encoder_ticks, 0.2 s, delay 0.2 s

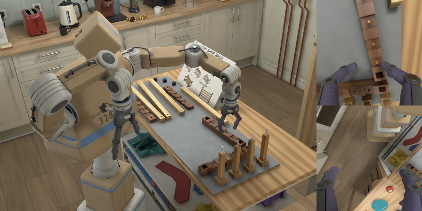R joints 145 28 -100 117 -83 51 87, 284 -200 410, 0 0 -100, 0 100 0, 126, tips 0 -74 146, 0 74 147. L joints 92 40 -112 60 -73 11 -20, 463 428 103, 0 0 -100, 66 75 0, 50, tips 0 34 146, 0 -33 147. Torso joints 631. Base. Camera 854 -1003 1161, -41 74 -53, 89 45 -5
3702,2369,912,3376,1098,2624,3041,126,0,-74,146,0,74,147,3095,2500,778,2727,1223,2176,1826,50,0,34,146,0,-33,147,631,0,0,2048

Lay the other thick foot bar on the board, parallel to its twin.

3700,2369,908,3372,1098,2622,3035,126,0,-74,146,0,74,147,3094,2495,776,2720,1223,2178,1823,50,0,34,146,0,-33,147,631,8,-6,2072
